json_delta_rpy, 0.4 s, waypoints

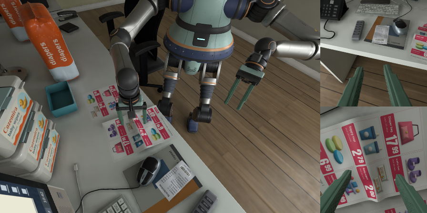R 567 -223 61, 0 0 -100, 27 -96 0, 78. L 494 136 178, 72 -32 -62, -41 -91 0, 35. Camera 944 -69 645, -63 -8 -77, -18 98 4

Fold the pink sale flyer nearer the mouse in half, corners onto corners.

{"right": {"position": {"x": 5.6, "y": 5.5, "z": -13.0}, "rotation": {"roll": 0.0, "pitch": 0.1, "yaw": 17.3}}, "left": {"position": {"x": 0.7, "y": 29.8, "z": 9.5}, "rotation": {"roll": 0.4, "pitch": -0.3, "yaw": 2.5}}}
